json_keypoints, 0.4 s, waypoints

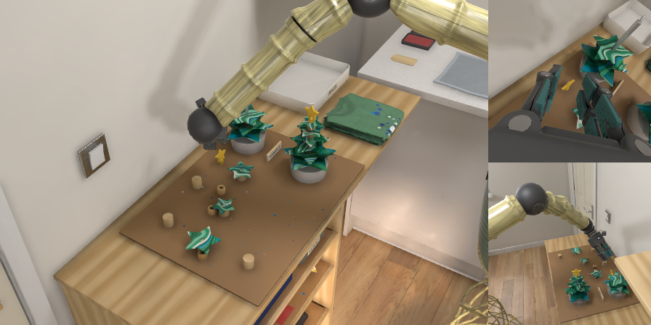R 909 30 152, 39 -61 -69, -84 -53 0, 37. Camera 98 1034 1151, 44 -62 -65, -83 -56 -3
{"arm": {"points": [862.8, 103.0, 235.1, 933.2, 45.2, 151.9, 885.3, 14.9, 151.8]}}

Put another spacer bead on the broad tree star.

{"arm": {"points": [777.7, 134.9, 186.2, 864.0, 114.8, 100.5, 834.1, 66.7, 100.3]}}
